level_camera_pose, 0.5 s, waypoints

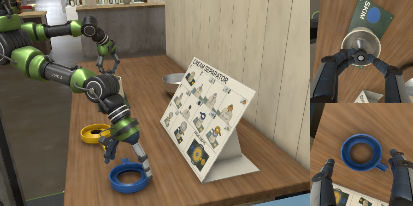R -96 485 699, 0 100 1, -80 0 59, 126, tips 0 -76 145, 12 74 147, -12 74 146. L -241 400 1374, -1 100 0, 84 0 54, 25, tips 0 22 145, 12 -20 147, -12 -19 146. Base. Camera 545, -1 39 92, 100 4 0
R476621425500600501420500559126t500500500i500500500m500500500 L440600593499600500584500554025t500500500i500500500m500500500 B500500500

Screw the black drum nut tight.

Rt500501500i500499499 L440600594500600499488501599027t500501500i500501500m500501500
